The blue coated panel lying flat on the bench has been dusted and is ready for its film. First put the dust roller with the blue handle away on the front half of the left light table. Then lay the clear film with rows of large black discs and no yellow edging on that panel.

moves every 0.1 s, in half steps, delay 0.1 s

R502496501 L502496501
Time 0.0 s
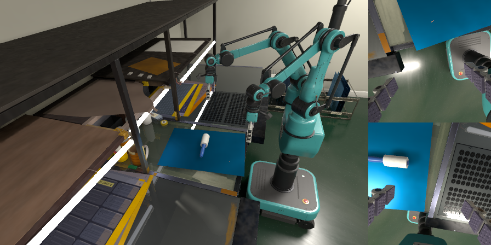C536 R526679568500600500535500593116e631597576 L568688466500600500535500593116e658580499

R510496512 L498500509499496502500
R523496527 L491504519499490502496
R541498552 L479512535496478507500
R559496578 L466520554495468510500
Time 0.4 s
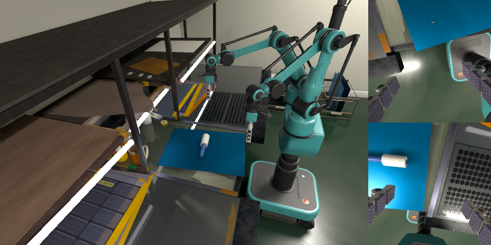C536 R527679570500600501535499594116e632597576 L567688467499600500533501594112e658580499

R572498600 L457526567493460512500
R581496611 L452530575493456512496
R585498616 L448530578494454514500
R588496618 L448532578494452514500
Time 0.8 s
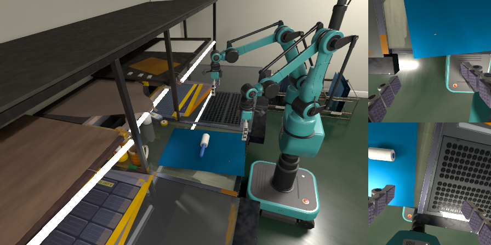C536 R538679585500600500535500594116e640591581 L560693477494600495512506599108e655580497

R588496620 L448532578494452516497
R588496620 L449532580494452516495
R588498620 L449532580494452516500
R588498620 L447530581494452514497
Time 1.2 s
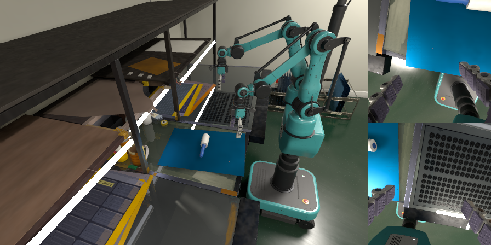C536 R551679603500600500535500594116e651587585 L552698489488599488485510598103e647580496

R588498620 L449532580494452514500
R588496620 L448532578494452514500
R588498618 L448532578494452514500
R588498618 L448532578494452514496
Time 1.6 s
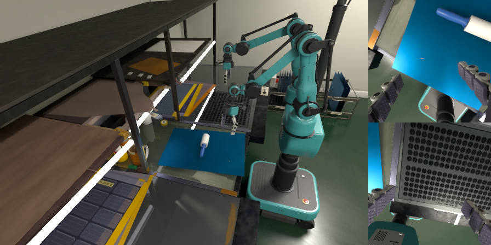C536 R564679622500600500535500594116e659584588 L543704502485597480459512591100e635582499

R586498618 L448532578494452514500
R586496618 L448532578494452514500
R586496618 L448532578494452514497
R588496618 L448532578494452514495
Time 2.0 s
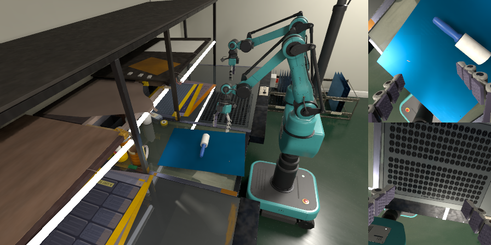C536 R578679641500600500535500594116e665583590 L535710514484595472436511576094e622586506

R585496616 L448532578492452515500
R581498611 L448532578492454515497
R571498596 L448532578492454515500
R555498573 L448532576494452514500
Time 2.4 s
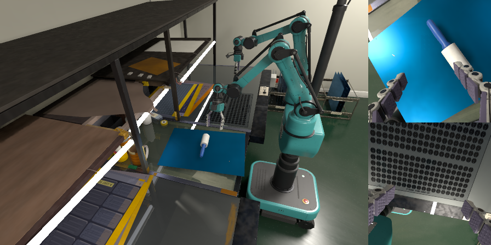C536 R591679659500600500535500594116e667583593 L526715527485592464418509557088e610593515

R537496547 L451532573494452516500
L456530563494452514497
L462536555496458514500
R504496501 L465548550495468510500
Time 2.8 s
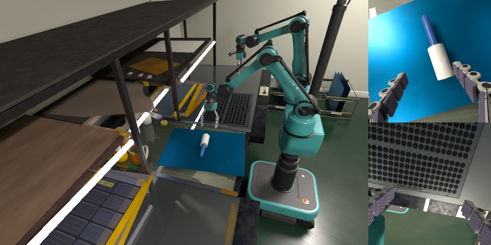C536 R596679667500600500535500594116e668583595 L519720538488589457406504533085e600603525

L472558540498480507500
L483560526
L491546513501496502500
L499528502
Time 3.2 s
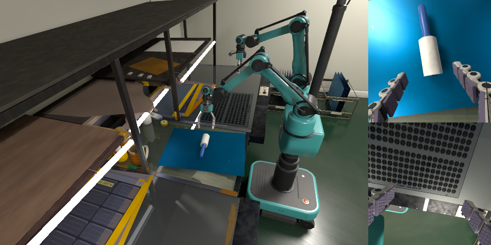C536 R596679667500600500535500594116e668583595 L514729544490588454402501522085e593613531

hold
hold
hold
hold
hold
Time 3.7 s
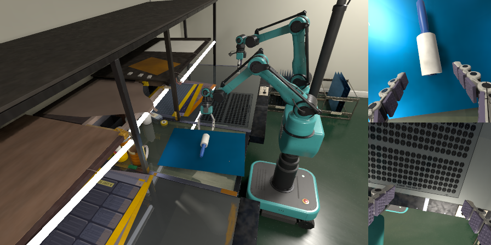C536 R596679667500600500535500594116e668583595 L514732545490588454402500522085e591616532

hold
R503494497 L501494498
R503492495
L501494498
hold
L501496498
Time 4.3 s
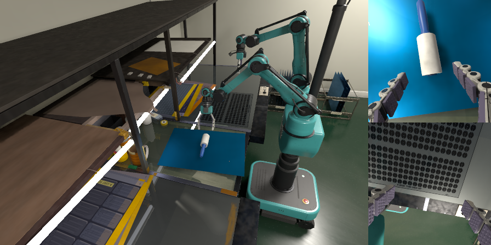C536 R597679667500600500535500593116e668583595 L514732545490588454402500522085e591615532

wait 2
L498508488
L498522478500500500497
L495536468500502500500
L493544462
L490546459500504500500
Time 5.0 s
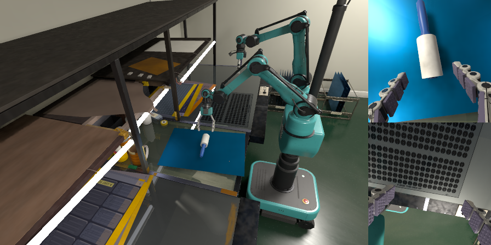C536 R597679667500600500535500594116e668583595 L514735542490588454402500522082e590617532

L491548457
L491550457500504500500
L492550459
L491544463501502502497
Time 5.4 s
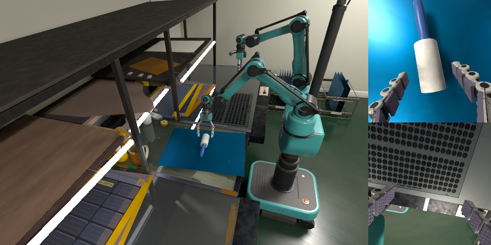C536 R597679667500600500535500593116e668583595 L512743536489588454403500524082e586621531

L493534469501502502500
L496522478
hold
hold
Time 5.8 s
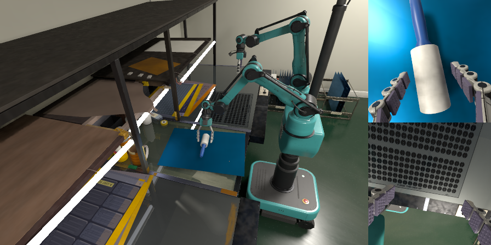C536 R597679667500600500535500593116e668583595 L511749531488588454403500525079e583624529

L501498498500500500481
hold
hold
hold
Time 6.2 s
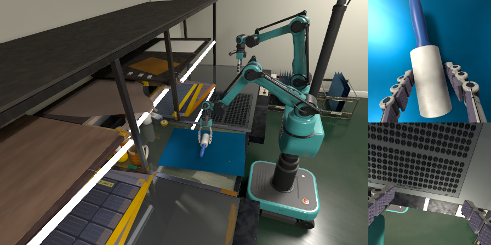C536 R597679667500600500535500594116e668583595 L510750530488588454403500525060e582625529

L501496498502500499485
hold
hold
L502498499500500500500
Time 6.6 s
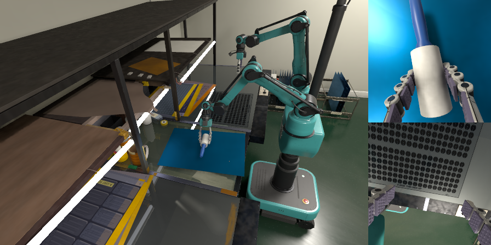C536 R597679667500600500535500594116e668583595 L510750530488588455403500525050e582625529

L502498499500500500494
hold
hold
hold
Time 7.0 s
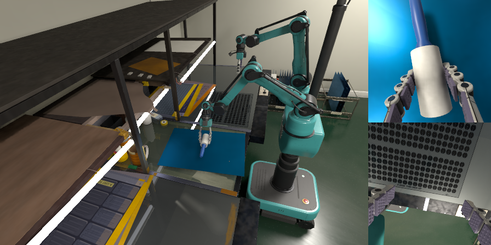C536 R597679667500600500535500593116e668583595 L511750530488588455403500525050e582625529

L500478492500496500500
L498458480500494500500
L491442450500490500500
L486440419500490500500
L479456387
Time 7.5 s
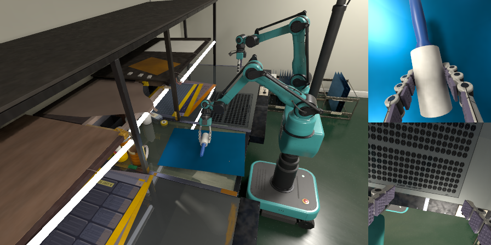C536 R596679667500600500535500594116e668583595 L510745528490588454403500522050e584622527

L475474368
L473488356
L474494351
L474494349
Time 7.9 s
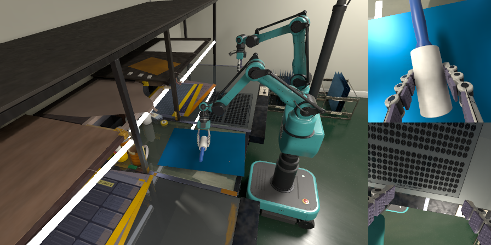C536 R597679667500600500535500593116e668583595 L506740510491589455402500519050e583617517

L474496349
L472496350
L472496350
L472496350
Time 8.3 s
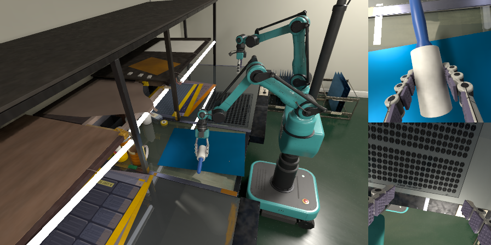C536 R597679667500600500535500593116e668583595 L502740486491589455402500519050e581617505

L472496350
L474498349
L472498350
L472496352
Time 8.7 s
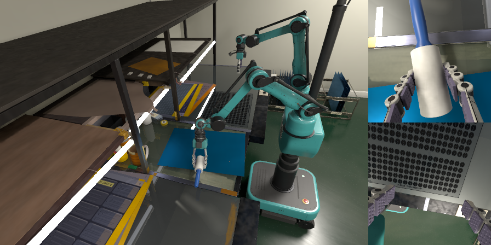C536 R596679667500600500535500594116e668583595 L497740463491589455402500519050e579619494

L472496352
L474496351
L474496351
L474496351
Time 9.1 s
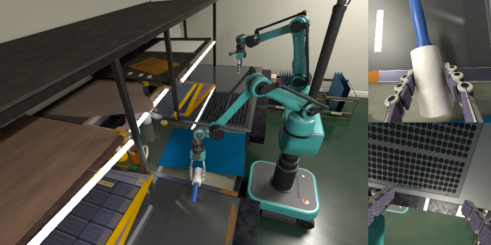C536 R596679667500600500535500593116e668583595 L492741439492589455402500519050e577623483

L473496354
L474498364
L478502377
L483514401
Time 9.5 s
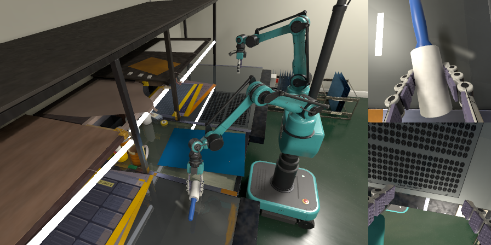C536 R596679667500600500535500593116e668583595 L488741416492589455402501519050e576630472

L486528425
L492538452
L494542473
L498530486
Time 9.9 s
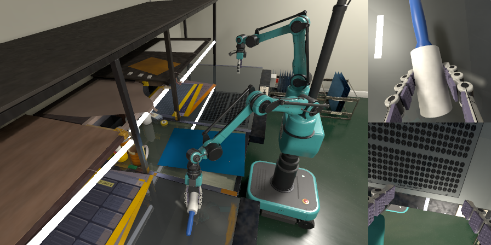C536 R596679666500600500535499593116e668583595 L485745402491589455402500519050e575638465

hold
hold
L502496501
hold
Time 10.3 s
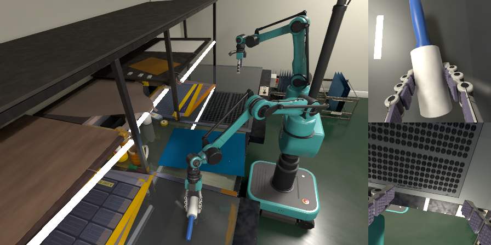C536 R596679667500600500535499594116e668583595 L484749400491588454402500519050e574642464

hold
hold
hold
L504494505
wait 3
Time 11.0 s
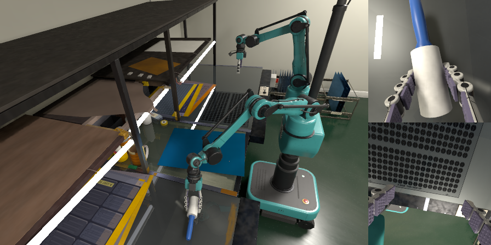C536 R596679667500600500535499593116e668583595 L485749400491588454402500519050e574642464

L502494501
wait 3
L502498501
L502502501
L502504499
L500506500
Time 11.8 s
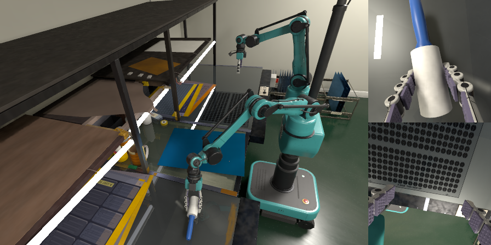C536 R596679667500600500535499593116e668583595 L485750401491588454402500519050e574642464

L502494501
hold
hold
hold
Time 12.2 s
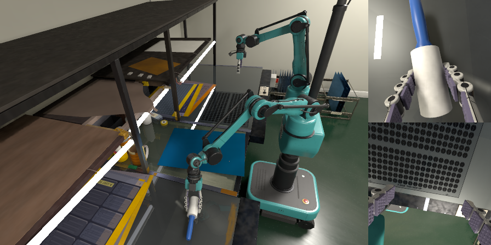C536 R596679667500600500535499593116e668583595 L485750401491588454402500519050e574643464

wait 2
L502494501500500500508
hold
L500496500498500501510
hold
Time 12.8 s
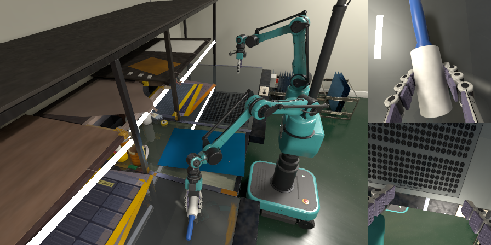C536 R596679667500600500535499593116e668583595 L485750401491589454402500519053e574643464

hold
L502496501
hold
L502496501500500500492
hold
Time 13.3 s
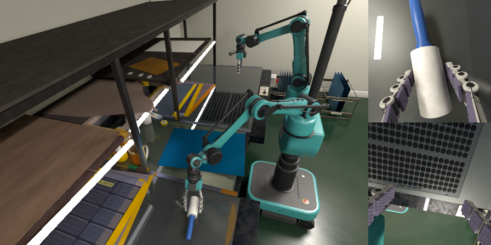C536 R596679667500600500535499593116e668583595 L485750400491588454402500519060e574643464

hold
hold
hold
L502494501501500502503
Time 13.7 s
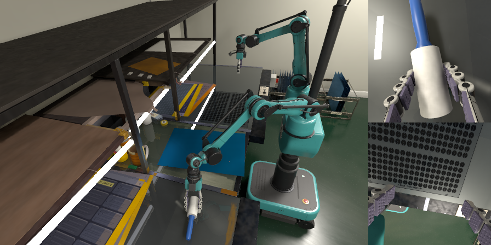C536 R596679667500600500535499593116e668583595 L485750400491588454402500519052e574643464

hold
hold
L502496501500500500500
hold
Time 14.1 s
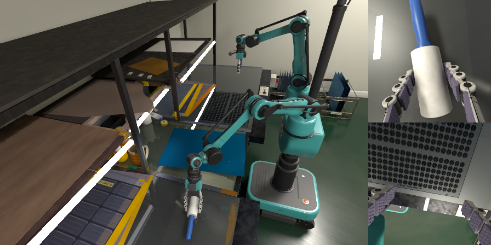C536 R596679667500600500535499593116e668583595 L485750401491588454402500519055e574643464

hold
hold
hold
hold
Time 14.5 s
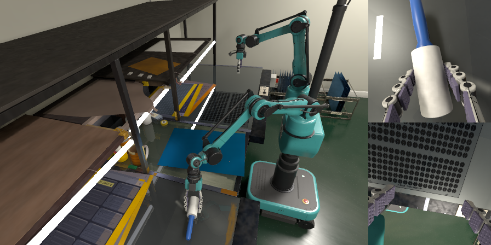C536 R596679667500600500535499593116e668583595 L485750401491588454402500519055e574643464

L502494499500500500508
hold
hold
L502496501
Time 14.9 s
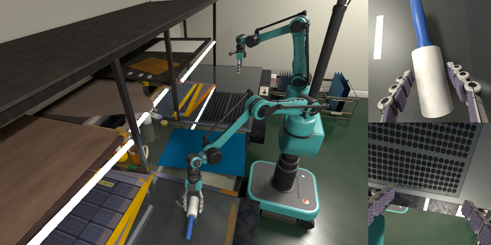C536 R596679667500600500535499593116e668583595 L485750400491588454402500519063e574643464

L503492503500500500509
L505476511
L507456523500500500514
L509432537
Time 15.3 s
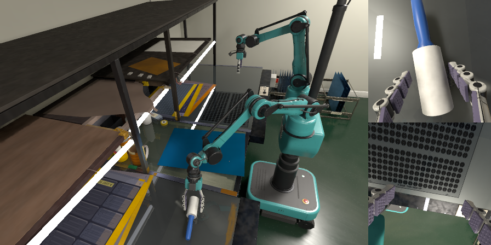C536 R596679666500600500535499593116e668583595 L485749401491588454402500519075e574642464

L513418550500500500513
L520418565
L527428582502500499500
L535448602506502498500
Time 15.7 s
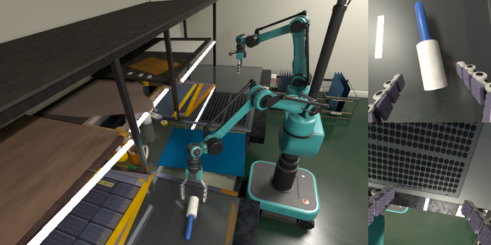C536 R596679667500600500535499593116e668583595 L486737409491588454402500520096e577632468

L542466619510502497500
L548480632511504497500
L552486639511504497500
L553488641511504497500
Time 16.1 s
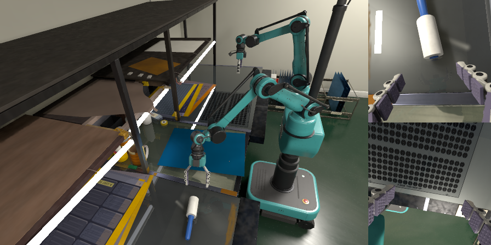C536 R596679667500600500535499593116e668583595 L493732427491590458402500521096e581620476

L553488643511502497503
L553488643511502497500
L553488643511502497500
L553490643511502497500
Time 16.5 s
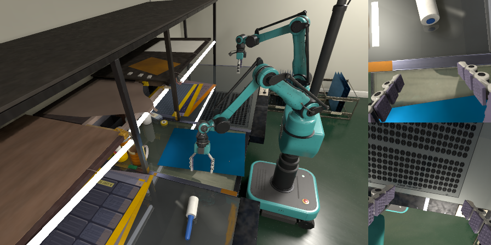C536 R596679667500600500535499593116e668583595 L501731449492593463403500523099e585612484

L553490641511504497500
L551492641511504497500
L551494641511504497500
L551496641511502497500
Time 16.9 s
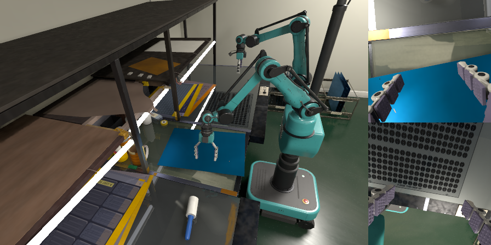C536 R596679667500600500535499593116e668583595 L508730471492595468403500525099e590606493

L553498643511502497500
L553498641511502497500
L553500641513504496500
L551500641513504496500
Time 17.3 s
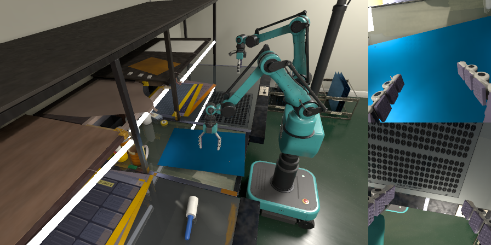C536 R597679667500600500535499593116e668583595 L516730494493596474403500526099e594602501

L551502641513504496500
L551504641511502497500
L553506641511502497500
L553508641511504497500
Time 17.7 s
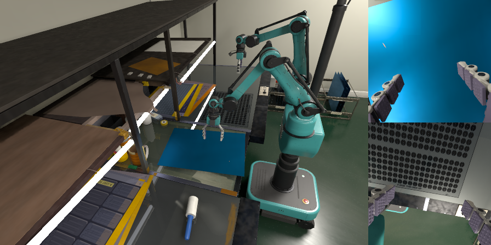C536 R597679667500600500535499593116e668583595 L524730516494598479404500528099e597600509

L553510641511504497500
L550510639511504497500
L550512639513502496500
L550514639513502496500
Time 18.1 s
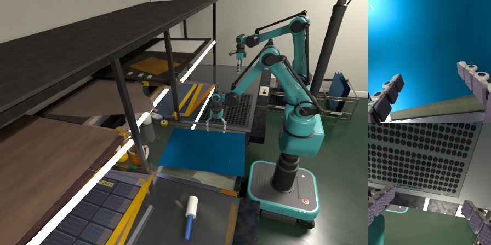C536 R597679667500600500535499593116e668583595 L532732538496599485404500529099e600601518

L552514639513502496500
L552514639511504497500
L552514639511504497500
L550514638511504497500
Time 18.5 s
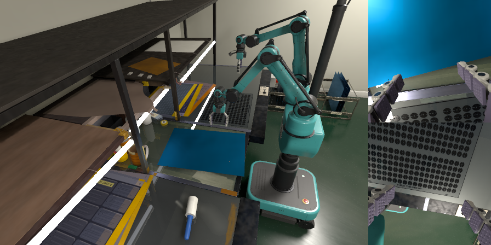C536 R597679667500600500535499593116e668583595 L540735560497600491405500531099e602602527

L550514638511504497500
L548514632511504497500
L546512624511502497500
L537510602510502497500
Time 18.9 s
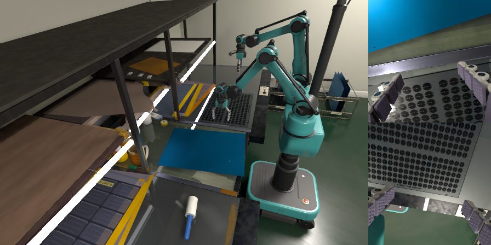C536 R597679667500600500535500593116e668583595 L547738582499600496406500533099e604606536

L529506575508502498500
L517502543
hold
hold
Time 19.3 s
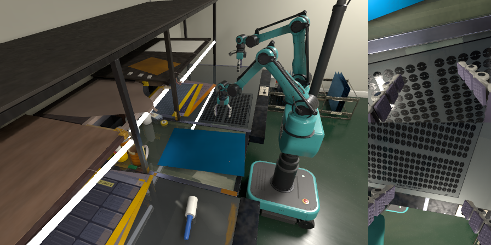C536 R597679667500600500535500593116e668583595 L552739593500600499406500534099e605609542

hold
hold
hold
L501498498
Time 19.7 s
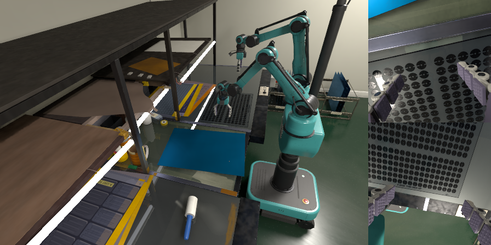C536 R597679667500600500535500593116e668583595 L552739594500600500406500534099e605609542

L501498496
L500500494
hold
hold
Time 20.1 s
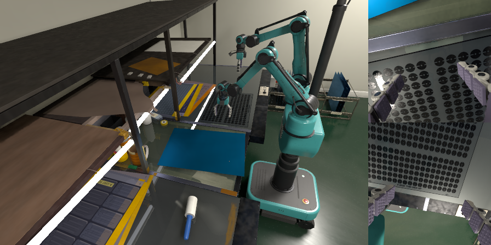C536 R597679667500600500535500593116e668583595 L552739594500600500406500534099e605609542

hold
hold
L501512496
L499530496
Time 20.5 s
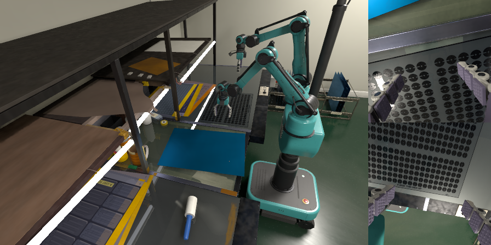C536 R597679667500600500535500594116e668583595 L552739593500600500406500534099e605609542

L499548496502498499500
L499558496
L499556496
L501550496
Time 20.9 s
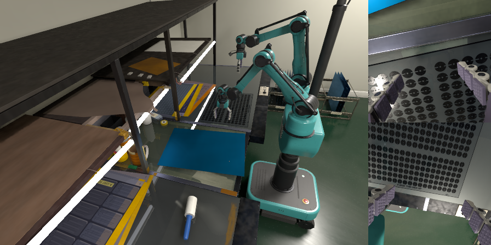C536 R597679667500600500535500593116e668583595 L551747593500600500406500533099e602613544

L501542498
L501534498
L501522498
hold
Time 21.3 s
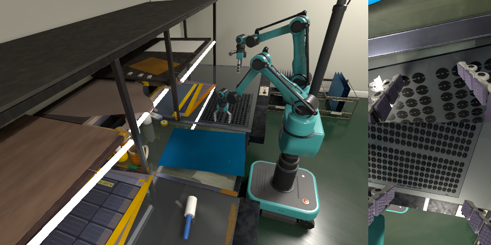C536 R597679667500600500535500593116e668583595 L551754593500600500406500533099e599618547

hold
hold
hold
hold
